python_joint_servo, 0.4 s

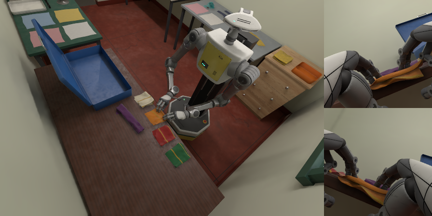R joints 7 26 -55 98 -83 -41 119, 533 -16 769, 74 36 -57, 61 -1 79, 51, tips 13 17 134, 26 85 135, 6 85 136, -11 43 72. L joints -16 -4 -22 102 -51 3 55, 534 64 769, 73 -37 -57, -61 1 -79, 52, tips 13 -17 134, 25 -85 135, 6 -85 136, -11 -43 71. Torso joints 678. Base. Camera 1000 395 1776, -41 -35 -84, -79 59 14
right.servo_j([0.121, 0.448, -0.967, 1.716, -1.448, -0.709, 2.071])
right.gripper.move(0.051)
right.move_thumb(0.013, 0.017, 0.134)
right.move_index(0.026, 0.085, 0.135)
right.move_middle(0.006, 0.085, 0.136)
right.move_ring(-0.011, 0.043, 0.072)
left.servo_j([-0.286, -0.062, -0.378, 1.787, -0.892, 0.052, 0.968])
left.gripper.move(0.052)
left.move_thumb(0.013, -0.017, 0.134)
left.move_index(0.025, -0.085, 0.135)
left.move_middle(0.006, -0.085, 0.136)
left.move_ring(-0.011, -0.043, 0.071)
torso.move(0.678)
base.move(0.000, 0.000, 0.000)

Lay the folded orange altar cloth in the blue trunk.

right.servo_j([0.127, 0.446, -0.968, 1.708, -1.486, -0.723, 2.091])
right.gripper.move(0.038)
right.move_thumb(0.014, 0.023, 0.134)
right.move_index(0.026, 0.077, 0.135)
right.move_middle(0.006, 0.076, 0.135)
left.servo_j([-0.292, -0.073, -0.416, 1.839, -0.489, 0.027, 0.535])
left.gripper.move(0.039)
left.move_thumb(0.014, -0.023, 0.134)
left.move_index(0.025, -0.077, 0.135)
left.move_middle(0.007, -0.077, 0.135)
